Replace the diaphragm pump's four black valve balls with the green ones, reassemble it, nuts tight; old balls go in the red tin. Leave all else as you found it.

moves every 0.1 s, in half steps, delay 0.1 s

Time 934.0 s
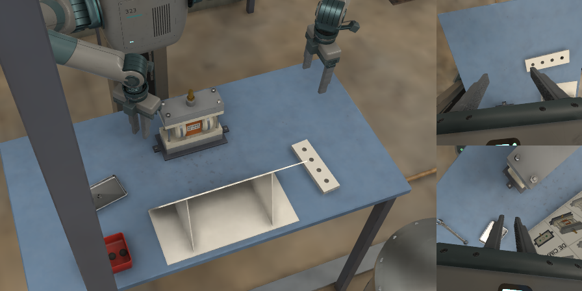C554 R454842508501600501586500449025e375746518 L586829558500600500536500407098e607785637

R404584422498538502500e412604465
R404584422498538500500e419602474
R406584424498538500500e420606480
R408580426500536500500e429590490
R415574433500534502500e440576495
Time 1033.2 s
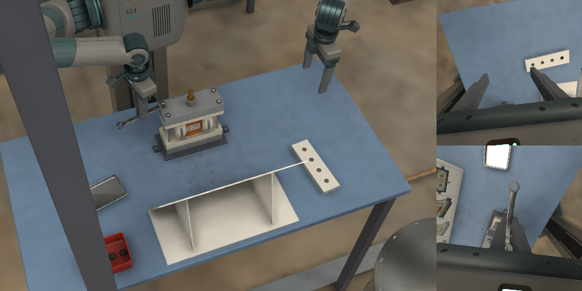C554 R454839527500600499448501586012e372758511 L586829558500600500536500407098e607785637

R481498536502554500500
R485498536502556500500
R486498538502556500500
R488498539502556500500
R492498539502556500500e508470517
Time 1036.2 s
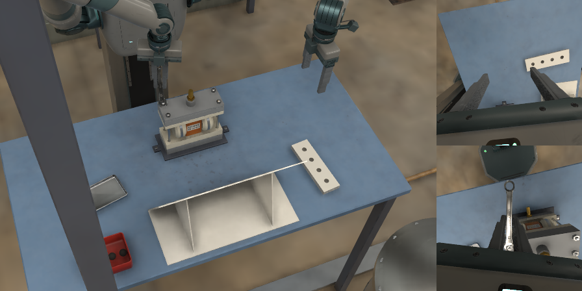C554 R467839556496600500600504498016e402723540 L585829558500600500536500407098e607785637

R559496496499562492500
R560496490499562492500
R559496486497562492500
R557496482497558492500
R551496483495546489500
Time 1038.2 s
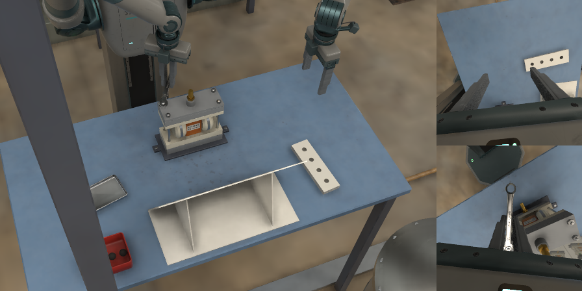C554 R473838558498600498597502474016e409718548 L586829557500600500536500407098e607785637

R521386509503488494500
R515416494502466498500
R510452489502468498500
hold
hold
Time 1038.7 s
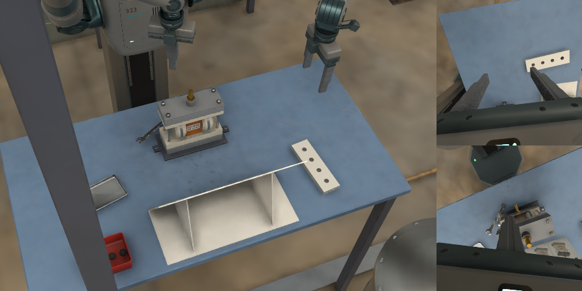C554 R477821560500600500599500487000e401718547 L586829558500600500536500407098e607785637

hold
hold
hold
hold
R494500499500494500532
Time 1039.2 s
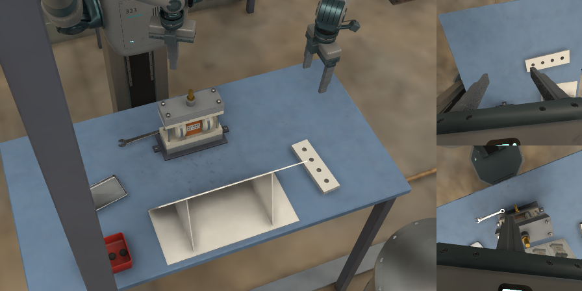C554 R477821560500600500599500488000e401718546 L586829558500600500536500407098e607785637

R487504494500460500500
R476508486500422500500
R468514481500392500500
R463516477500380500500
R463516477500376500500e468572415
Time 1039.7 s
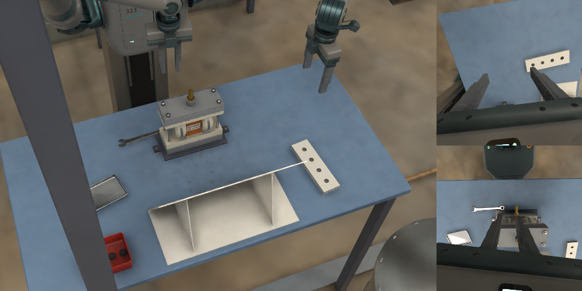C554 R473823557500600500593500538032e397726535 L586829558500600500536500407098e607785637

R463516477502376500500e467574421
R463516478502376500500e468576425
R463516478500376500500e470578429
R463516477500374500500e469578433
R463516477500374500500e470578439
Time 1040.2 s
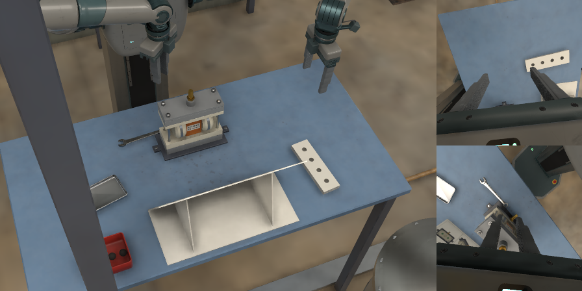C554 R467826553500600500538500592032e391738522 L586829558500600500536500407098e607785637

R465518477502374500500e471578445
R465518479502376500500e471576449
R465520479500376500500e472576454
R465522479500374500500e474576458
R467524479500374500500e475576460
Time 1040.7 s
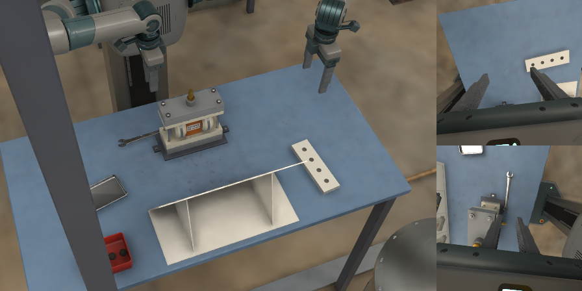C554 R460830548500600500453500588032e385753512 L586829558500600500536500407098e607785637

R466526481500374500500e479576465
R470528482500376500500e480576467
R470530484500374500500e480578469
R474532484500374500500e484574473
R474534484500374500500e487572478
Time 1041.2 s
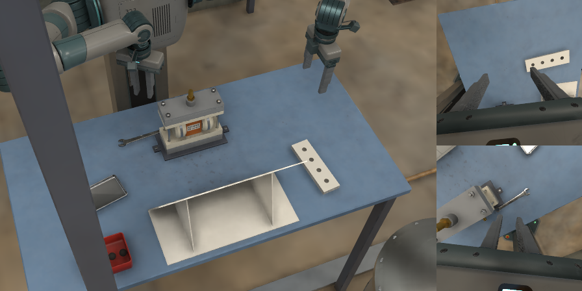C554 R455836543500600500402500519032e380769504 L586829558500600500536500407098e607785637

R478538487500376500500e489572478
R479540489500376500500e491572480
R483540492500374500500e494568483
R485540494500374500500
R487542494500374500500
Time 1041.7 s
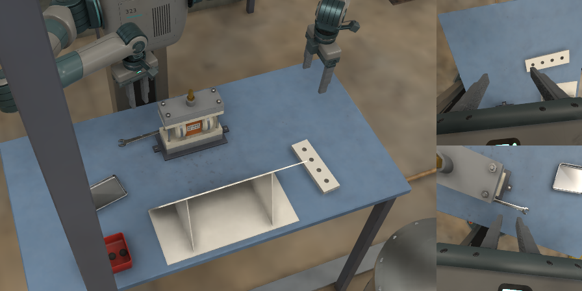C554 R451844541500600500423500436032e377783500 L586829558500600500536500407098e607785637

R488542496500374500500
R490544497500374500500e501564490
R492544499500376500500e505560493
R494546499500382500500e503556494
R496550501500392500500
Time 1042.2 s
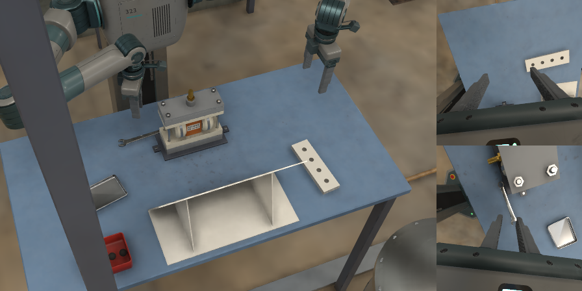C554 R449854540500600501508501400032e377798497 L586829558500600500536500407098e607785637

R498558500498424500500
R498562502
R498548502
hold
R498508502500500498500
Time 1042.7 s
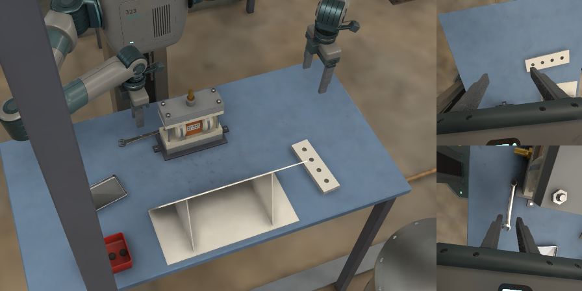C554 R449864540500600500541500409032e378807497 L586829558500600500536500407098e607785637

hold
hold
hold
R500518500
R500538500
